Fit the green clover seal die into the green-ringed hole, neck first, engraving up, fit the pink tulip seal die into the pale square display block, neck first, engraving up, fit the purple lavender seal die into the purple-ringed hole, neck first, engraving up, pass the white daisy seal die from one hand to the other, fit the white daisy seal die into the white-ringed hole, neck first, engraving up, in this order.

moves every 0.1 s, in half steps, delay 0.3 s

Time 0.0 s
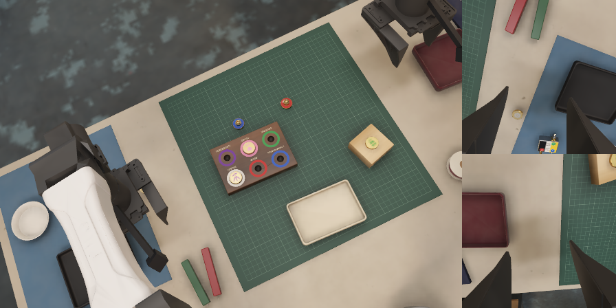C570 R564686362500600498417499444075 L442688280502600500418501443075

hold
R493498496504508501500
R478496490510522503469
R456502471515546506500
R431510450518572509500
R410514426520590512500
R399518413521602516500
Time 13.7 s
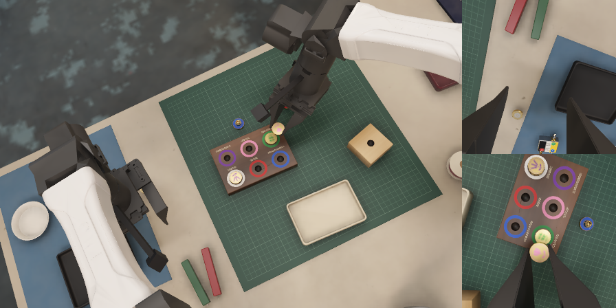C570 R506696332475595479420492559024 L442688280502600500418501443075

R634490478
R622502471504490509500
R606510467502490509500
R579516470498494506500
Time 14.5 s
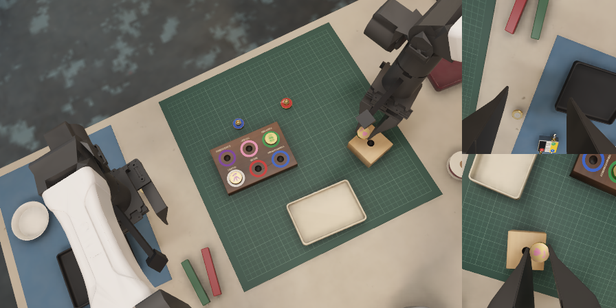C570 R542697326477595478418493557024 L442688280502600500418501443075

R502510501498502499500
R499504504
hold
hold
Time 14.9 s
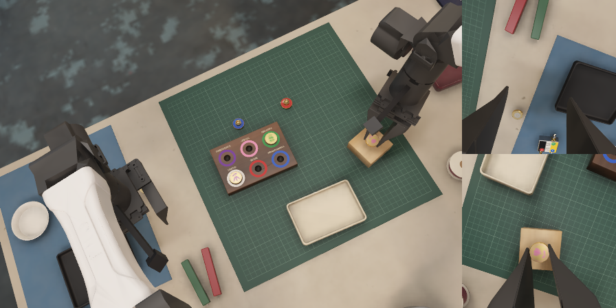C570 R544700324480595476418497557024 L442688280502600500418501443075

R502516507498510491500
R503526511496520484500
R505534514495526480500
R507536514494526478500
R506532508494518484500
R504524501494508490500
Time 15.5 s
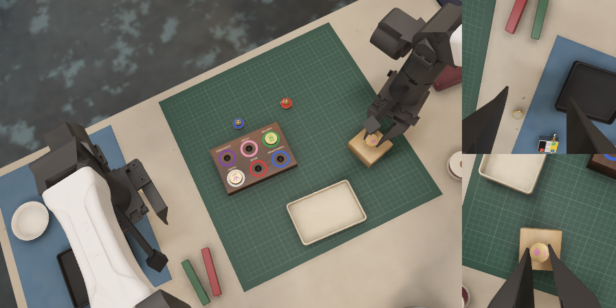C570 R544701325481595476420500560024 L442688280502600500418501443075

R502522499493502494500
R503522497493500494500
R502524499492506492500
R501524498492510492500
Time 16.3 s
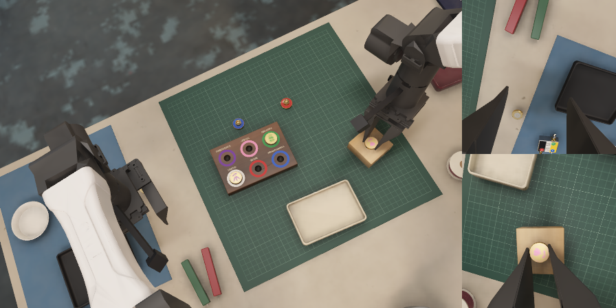C570 R545705325486595472424508565024 L442688280502600500418501443075

R504526499496502493513
hold
hold
hold
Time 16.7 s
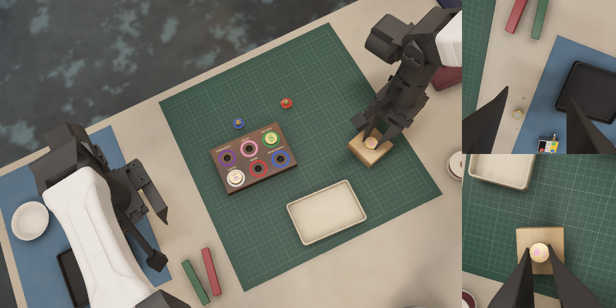C570 R545705325486595471425509565024 L442688280502600500418501443075

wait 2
R499500504504500501500 L508514510498490501500
R494476507510500509500 L516526525497478503469
R492458508515500514500 L535534547499458504500
R487444511520500518500 L555542571502438507500
R472436528527504522500 L577548591505424505500
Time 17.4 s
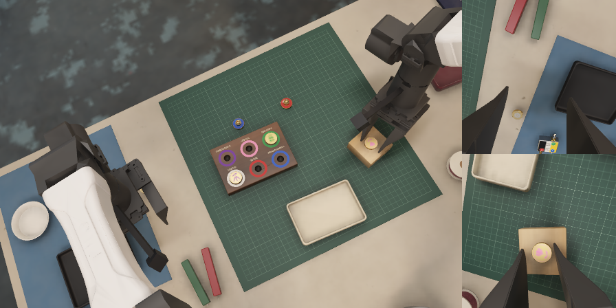C570 R545705324486594470425510565037 L443688280502600500419501442062

R456442546532510519500 L591552601507414506500
R435472571532518511500 L596552603509410505500
R410496596532526505500 L599552601510410503500
R389500617536532506500 L599554595510410501500
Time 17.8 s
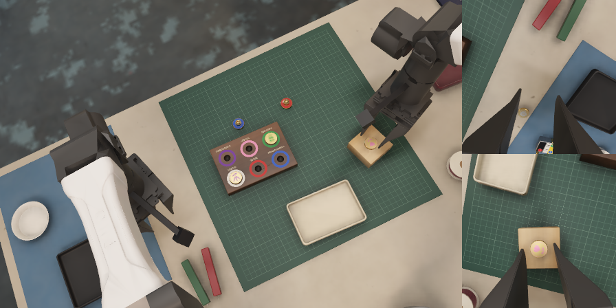C570 R544698325479595477425500566037 L452691290499600503434502425044

R379504627536534506500 L600554591509412498500
R379496627535536509500 L594554581507420498500
R377480624536536514500 L586554567505432497500
R379470618535536518500 L565552544501450498500
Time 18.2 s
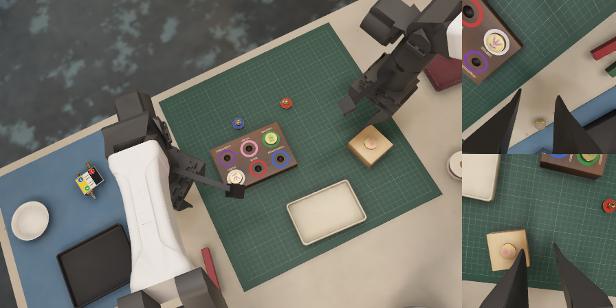C570 R532697337475596492432489572037 L467695303497600508464506407044

R384470607532532519500 L544552522494470498500
R405478582525524515500 L526546505490486497500
R431486556518516511500 L514540493488498497500
R461490529509508506500 L505522495494502498500
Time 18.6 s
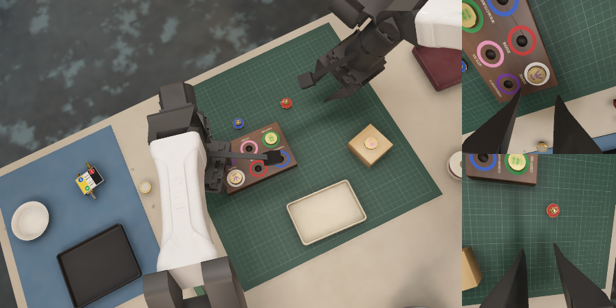C570 R516693352469595509444474578037 L478700310498600510486509401044

R485488508503502505500 L500504500500502500500
R496490501 L499498502
R496492501499498502500 L499498502
hold
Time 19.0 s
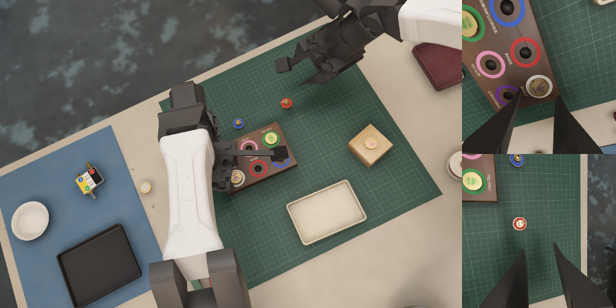C570 R510691357465592516449467579037 L480702311498600508488507401044

L499498502
L501500502501500498500
L506512502497494495500
L512522503494488492492
L514528504492484490500
L514530504492482490500
R496492499 L508534500491488494500
L503532497490496497500
L501530496
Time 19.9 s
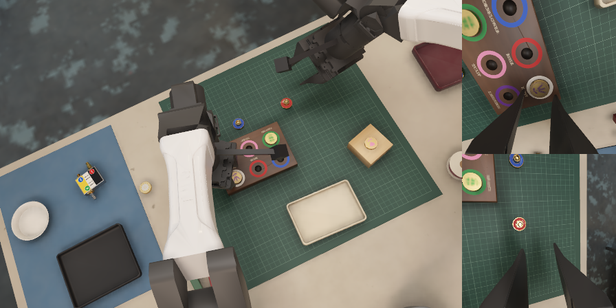C570 R510691357465592516449467579037 L480703311500600507492506401036

L502532494492500498500
L501532496492500498500
L501530496492500498500
L501530496492500498484
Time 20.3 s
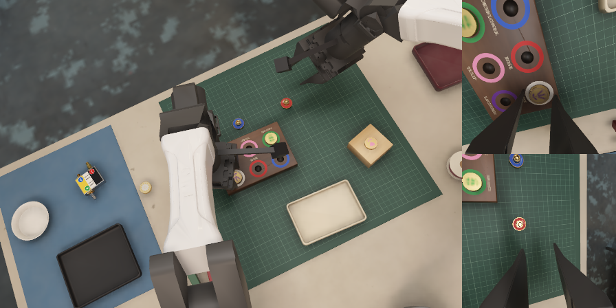C570 R510691357465592516449467579037 L480705311501600504493504400036

hold
hold
L502528494490500499493
hold
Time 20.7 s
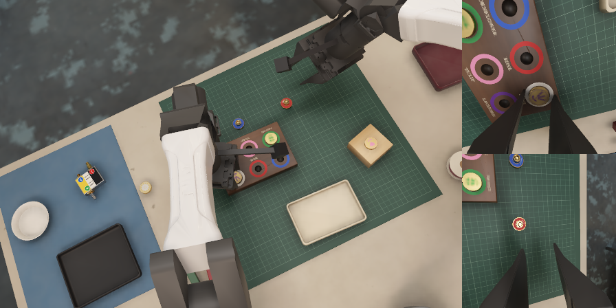C570 R510691357465592516449467579037 L480706311501600504494504400024

hold
hold
hold
L499496502502500501500
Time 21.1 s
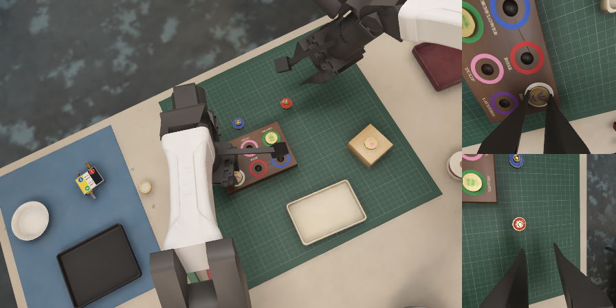C570 R510691357465592516449467579037 L481705311501600504493504400024

L499468510510500503500
L499450512516500502500
L496440514518498503500
L491446518512494501500
L485462523504486499500
L480476536497480497500
L477490546491476494500
L473516547487476494500
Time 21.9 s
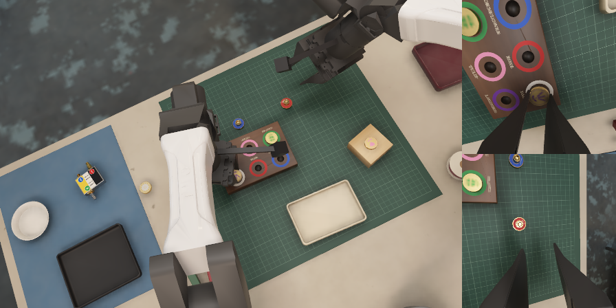C570 R510691357465592516449467579037 L480702312500600507494507400024

L474536534485480496500
L482536522488488497500
L488524515494496498500
L495504511500500500500
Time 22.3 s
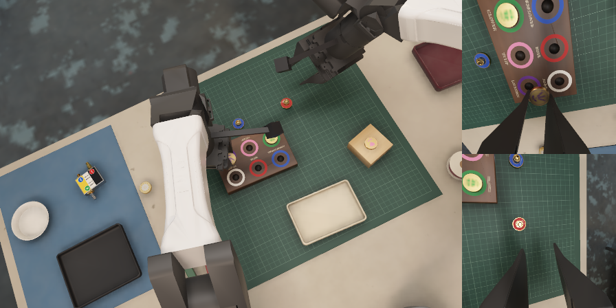C570 R510691357465592516449467579037 L477698319500600510500510400024

L500490508504502501500
hold
L503490505
hold
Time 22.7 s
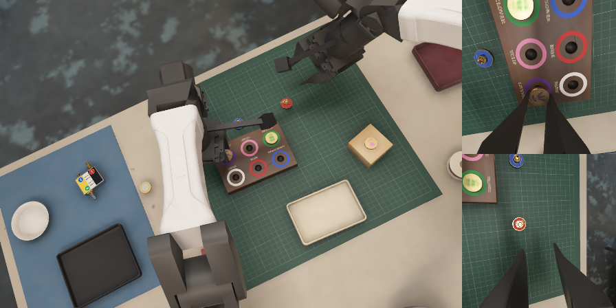C570 R510691357465592516449467579037 L476702322500600506504506400024

hold
L501506502499496498500
L503518503495492495500
L505520504495490495500
L505522504
L504524501495494496500
L501526498492498498500
L501530496
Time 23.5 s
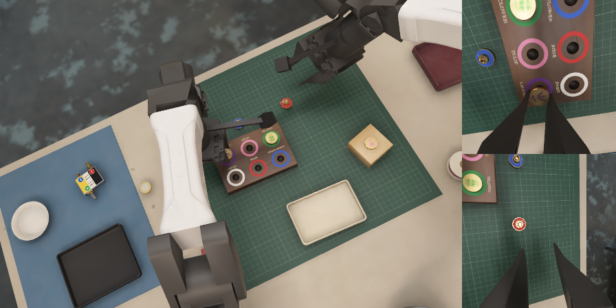C570 R510691357465592516449467579037 L476702322500600506505506400024

L501532496492500498500
L501534496492500498500
L501532496492500498500
L502534494490500497500
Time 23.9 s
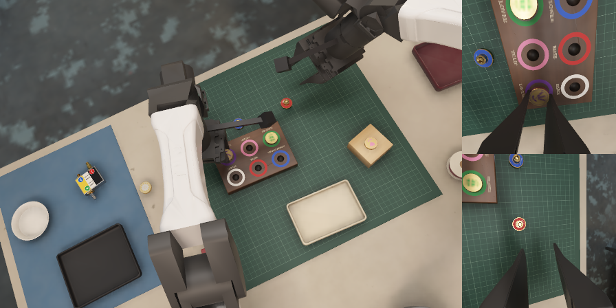C570 R510691357465592516449467579037 L476704322501600504506504400024

L502536494
hold
hold
L500500500500500500500
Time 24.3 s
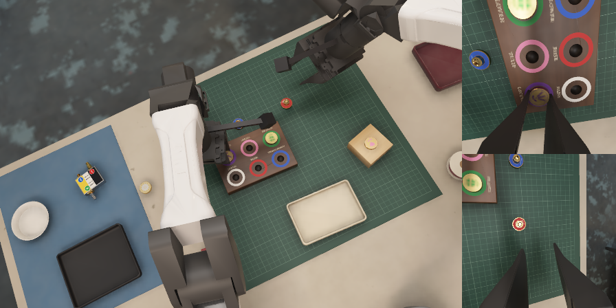C570 R510691357465592516449467579037 L476705322501600504506503400024

hold
hold
hold
L500502500500500500512
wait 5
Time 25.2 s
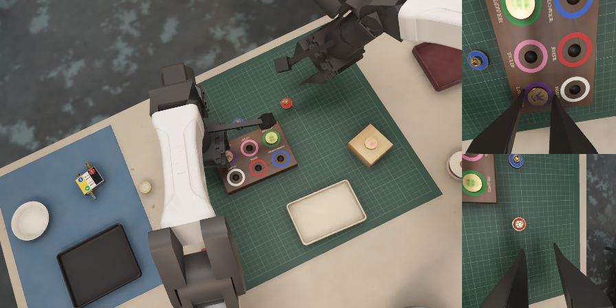C570 R510691357465592516449467579037 L476705321501600503506503400036

R489504480496494499500 L499482504502500501500
R481514462495488496500 L498464506510500503508
R470514442493482496500 L497450510514500504500
R460512425493476496500 L496440514518498503500
R456512418493474496500 L488434515521492498500
R457510420493474496500 L476438518523482490500
R464506432494478498500 L454450517524466480500
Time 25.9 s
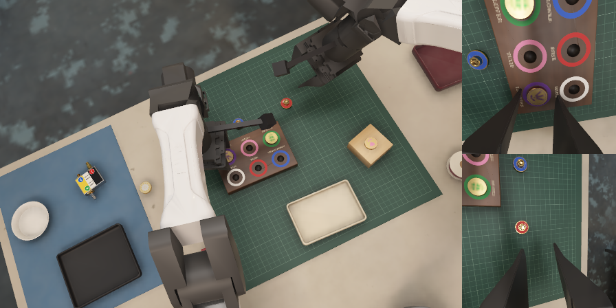C570 R507691353465592514445467577037 L476704321501600504506504400044

R472504449496484499500 L427468511525450469500
R479502471500490500500 L400480502523436461500
R484500491502496501500 L383482495524430457500
R491492504503500503500 L377476494526428457500
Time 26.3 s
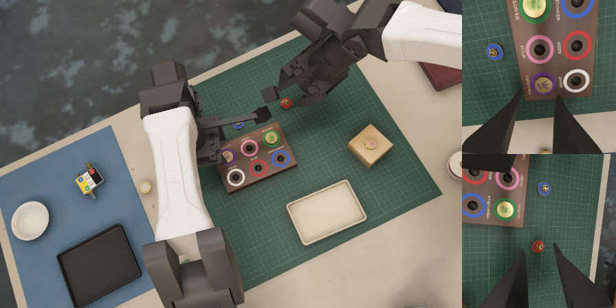C570 R502692343464593509438469572037 L471698323505599512515511402044

R496486507 L381468488528428458500
R496484507503502505500 L385464481529430460500
L388462472529432460500
L393466465528436464500
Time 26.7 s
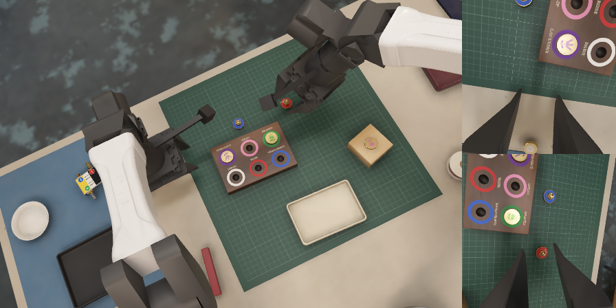C570 R502692341464593509437469571037 L452701319517596521549510413044

L405478462523442467500
L430512460512454470500
L459544466501470473500
L485552473495484480500
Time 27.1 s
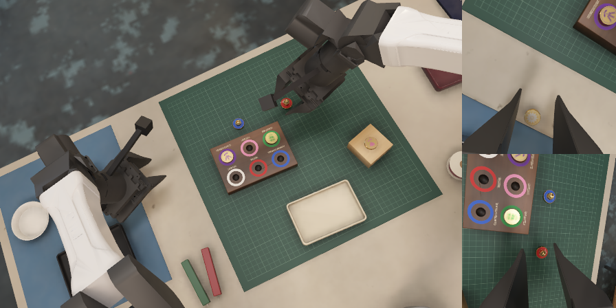C570 R502691342464593509437469571037 L436700312523591534574506433044

L503550482492496485500
L508536492492500490500
L507516498497500495500
L506502500
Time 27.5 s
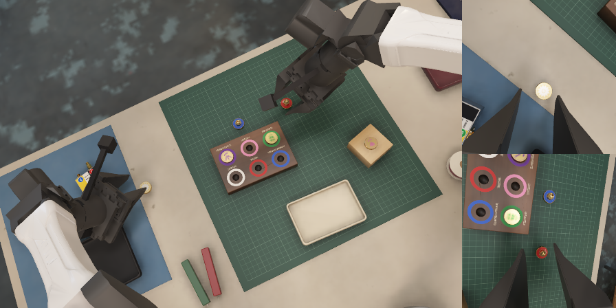C570 R502691342464593509437469571037 L429704307525589537582501443044

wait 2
L511512497498504493500
L519526493497506489489
L522534489493508486500
L523540490494508484500
L517542492493506488500
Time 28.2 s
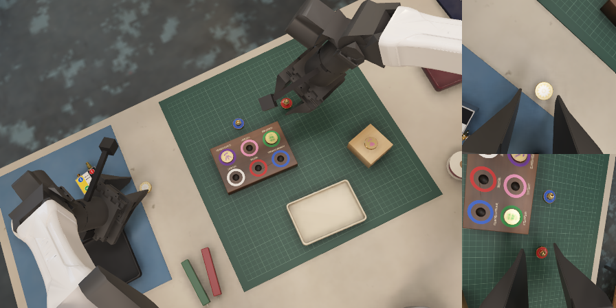C570 R502691342464593509437468571037 L430705306527589536582499443044

L507538496494502492500
L502528499495500495500
L502524501
L502526499495500495500
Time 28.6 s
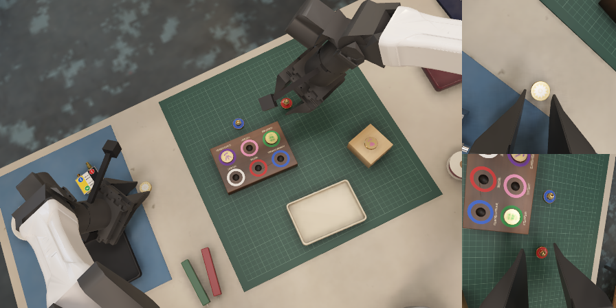C570 R502691342464593509437468571037 L431710305531589533581494441033

L502528499
L502530499
hold
hold
L502528499495500495489
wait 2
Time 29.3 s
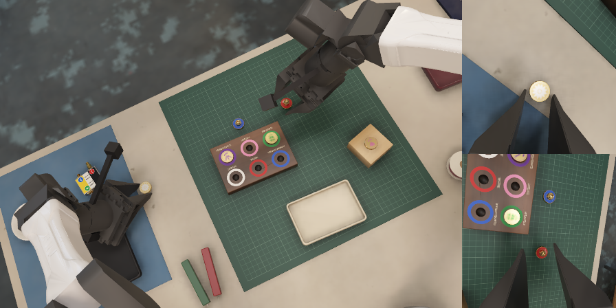C570 R502691342464593509437468571037 L431711305531589533581493441033

hold
hold
L503528497495500495497
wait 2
R495492503501500502508 L497492503501500502500
R498496501 L494458509508500508500
L489432511513500514500
L488414515518500519500
L488398530520500524500
L492400545519500528500
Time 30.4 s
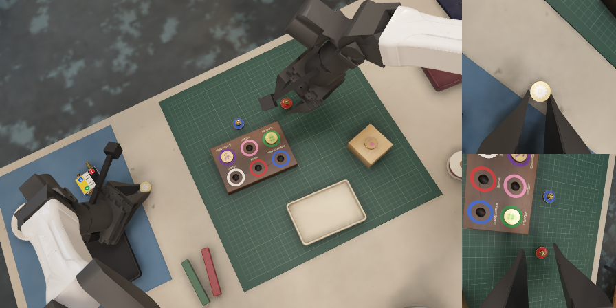C570 R502691342464593509437468571037 L431710305531589533581493442024

L512440561512502526500
R495498503502500501500 L536480580501506519500
R489506501501502496500 L562494600499510518500
R479512501498502491500 L580490611501512519500
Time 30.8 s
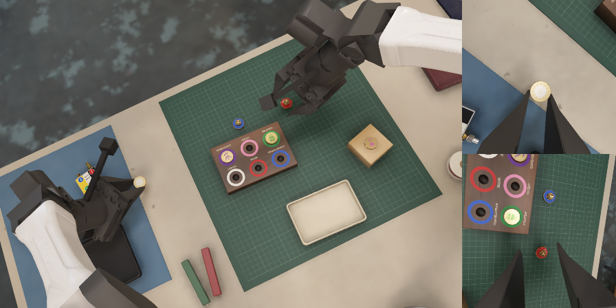C570 R502691342464593509437468571045 L431700307525589539581503441024

R460514502499504489500 L590486611503512519500
R439514502499504487500 L596486603503510519500
R426514499 L603482594504510518500
R421514495501502488500 L606476591507508519500
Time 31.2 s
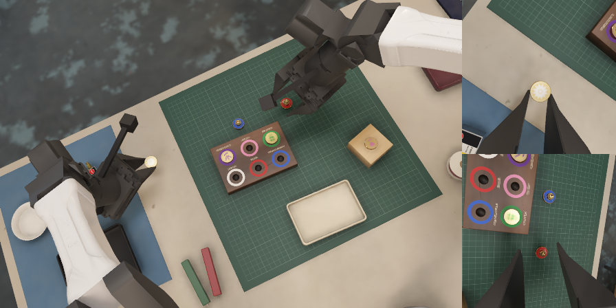C570 R501691342464593509437469571045 L441697320521590538576510435024

R422516496 L604472588510508517500
R429518493503502490500 L598472582511508513500
R444522491502502492500 L571476567509506511500
R459524491502502492500 L542482551
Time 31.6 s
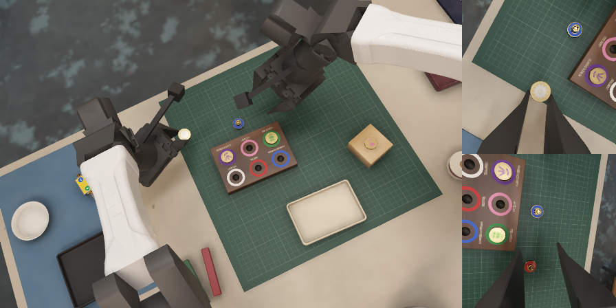C570 R489690343465593510436468570045 L459694332518591538569516429024

R477522492 L516496533505498505500
R489520495500502494500
hold
hold
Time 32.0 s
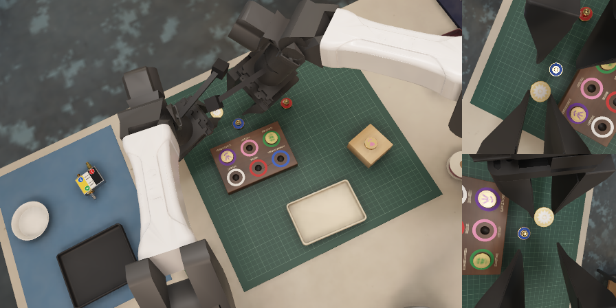C570 R479690342465593512436467569045 L472689340517590541563522426024

R501516498493504496500 L500504515503500497500
R503516497488506497494 L513500514506506491500
R502514494482506499500 L523494515508508486500
R500510492479504502500 L531488515510512480500
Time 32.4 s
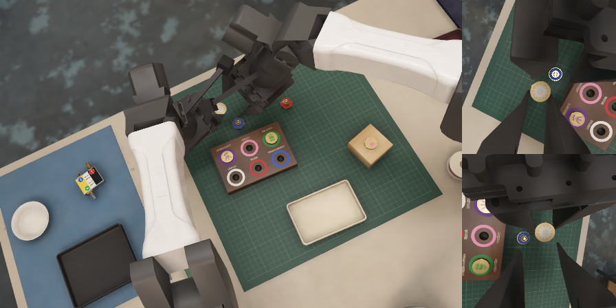C570 R478691342465593512436467569045 L472689340516590541564522426024

R500508494478502504500 L530488512509512482500
L524492511
R502512501487502501500 L515496512505506489500
R501516498495500496500 L507500512504502493500
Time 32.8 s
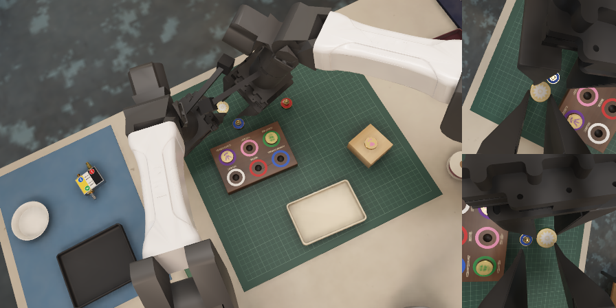C570 R478690341464593508437470572039 L474688340521588542563521425024

L503502513
R501518498
hold
L503502511503502497500
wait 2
L505506504499502496500
L509510496496502493500
L519506493495506488500
L525502492496510484500
L528498495498510483500
L524496502502510484500
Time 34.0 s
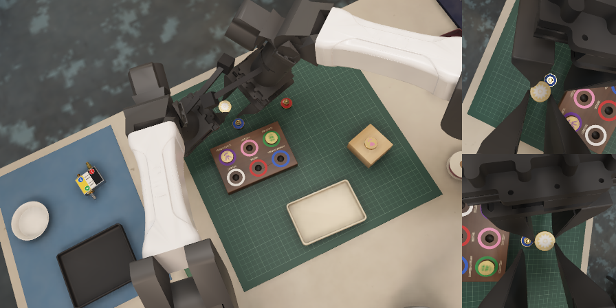C570 R478690341463593505438471572039 L475688340523588542563520425024

L514498508503506490500
L503502511502502494500
L499506510501500498500
hold
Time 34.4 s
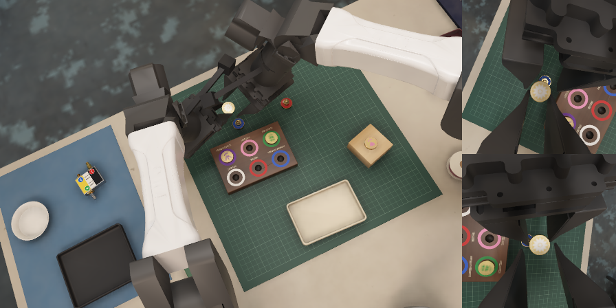C570 R478690341463593505438471572039 L477688339528587541562516423024

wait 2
L493510511499500502500
L489514509498498506500
L485514508
L485514508
L489510509
L495508511500500500500
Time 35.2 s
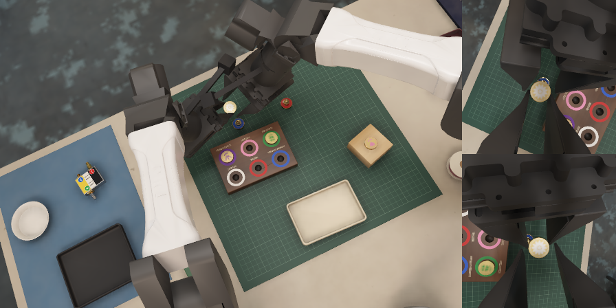C570 R478690341463593505438471572039 L477688339528587541562516423024

L497506512
hold
hold
hold
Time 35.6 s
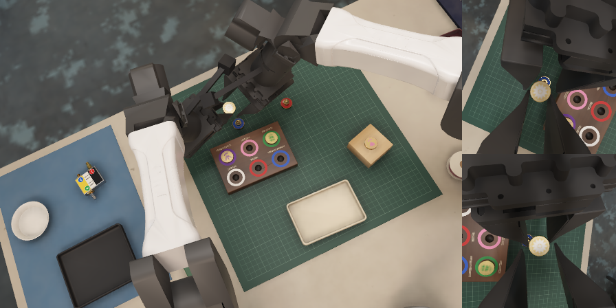C570 R478690341463593505438471572039 L477688340527587541562516423024

R503514503501502496500 L498504506
R506510508504502495500 L499502504
L499502502
hold
R505508504501502496500 L499502502
R504506499
R504506499499500498500
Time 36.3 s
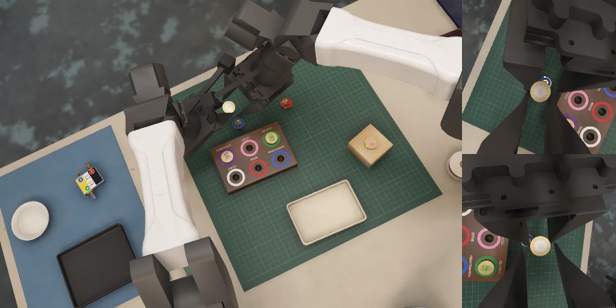C570 R478690341463593506438471572039 L477688340527587541562516423024

hold
hold
R504506499499500498483
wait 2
R507508498499500496495
hold
